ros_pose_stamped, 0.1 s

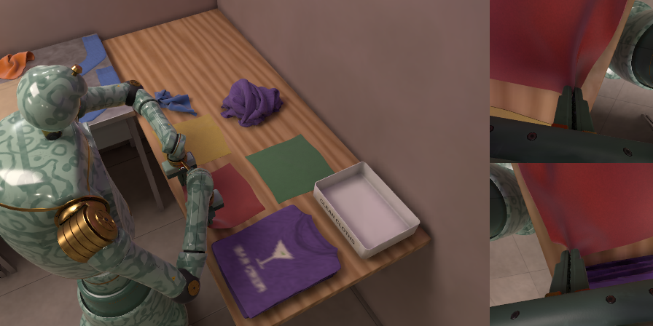R 371 -123 863, 1 -1 -100, 100 2 1, 2. L 362 91 838, 0 0 -100, -100 -2 0, 2. Base. Camera 198 -813 1984, 27 58 -77, 89 -45 -3
right_pose: {position: {x: 0.3712, y: -0.1228, z: 0.8629}, orientation: {x: 0.701, y: 0.713, z: 0.001, w: 0.008}}
right_gripper: {position: 0.0016}
left_pose: {position: {x: 0.3619, y: 0.0908, z: 0.8377}, orientation: {x: -0.713, y: 0.701, z: -0.001, w: 0.001}}
left_gripper: {position: 0.0024}
base: {forward: 0.0000, left: 0.0000, turn_left: 0.000}

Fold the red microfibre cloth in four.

right_pose: {position: {x: 0.3713, y: -0.1228, z: 0.8628}, orientation: {x: 0.701, y: 0.713, z: 0.001, w: 0.008}}
right_gripper: {position: 0.0000}
left_pose: {position: {x: 0.3638, y: 0.0909, z: 0.8526}, orientation: {x: -0.713, y: 0.701, z: 0.001, w: 0.001}}
left_gripper: {position: 0.0000}
base: {forward: -0.0001, left: 0.0000, turn_left: 0.000}
